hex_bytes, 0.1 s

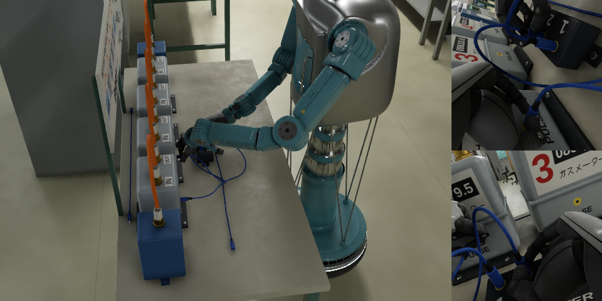R -102 1156 1460, -34 49 -80, -92 0 38, 1, tips 22 35 107, 19 57 107, 7 45 63. L -171 1142 1368, -48 88 -6, 13 0 -99, 2, tips 21 -34 107, 19 -56 108, 7 -45 62. Base. Camera 1204, 0 63 78, 100 1 0

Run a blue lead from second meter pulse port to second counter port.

800800800800800800FFF8008008008008008008008008007F97FF805800800800FFF800800800800800800800800800800800800
